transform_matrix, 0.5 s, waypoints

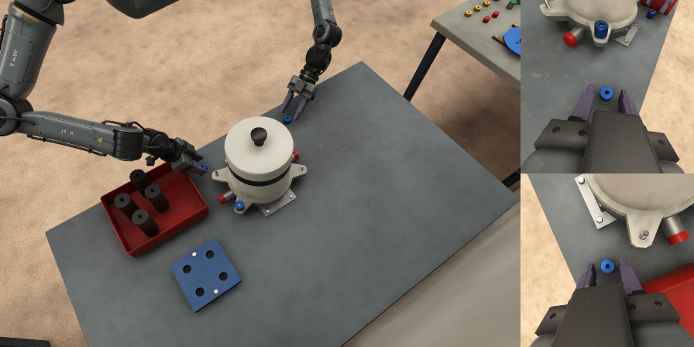R 353 -168 36, 17 46 -87, 94 -35 0, 45. L 380 201 35, 22 -76 -61, -96 -28 0, 45. Base. Camera 913 -360 994, -38 30 -88, 63 78 -1
right matrix: 0.304 0.938 0.170 0.353 0.818 -0.348 0.459 -0.168 0.489 0.000 -0.872 0.036; gripper: 0.045
left matrix: 0.170 -0.961 0.217 0.380 -0.590 -0.276 -0.758 0.201 0.789 0.001 -0.614 0.035; gripper: 0.045
base: 0.000 0.000 0.000

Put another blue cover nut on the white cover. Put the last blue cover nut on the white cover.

right matrix: 0.304 0.937 0.172 0.355 0.818 -0.349 0.457 -0.164 0.488 0.002 -0.873 0.020
left matrix: 0.170 -0.959 0.227 0.382 -0.589 -0.283 -0.757 0.194 0.790 -0.005 -0.613 0.021
